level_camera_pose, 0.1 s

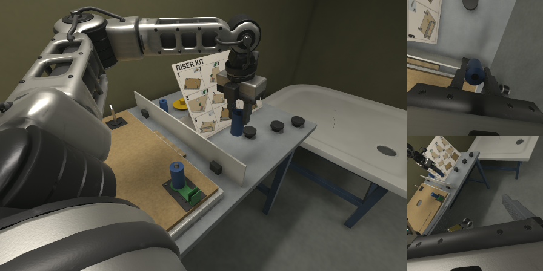R 363 96 -119, 0 58 81, 96 22 -16, 110. L 97 276 437, 10 99 10, 72 0 -69, 35. Base. Head 50 38. Camera 1233, 0 62 79, 100 0 0
R591524220500558581596522484110 L524569359510599510572500431035 B500500500 E500500

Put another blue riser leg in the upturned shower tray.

L514568368510599511576500434025
